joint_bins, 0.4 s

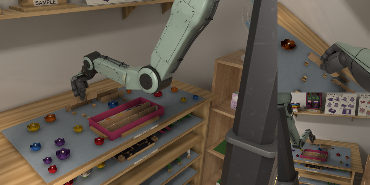R joints 2 21 74 -9 -54 6, 741 -34 944, 6 -9 -99, 99 -13 7, 0, tips 19 48 148, 30 65 149, 8 65 150, -13 50 69. Torso joints 824. Base. Camera -256 697 1506, 59 -70 -41, -77 -64 0

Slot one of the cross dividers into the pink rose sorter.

137 115 151 162 121 76 0 128 128 128 128 128 128 128 128 128 128 129 127 128 128 128 128
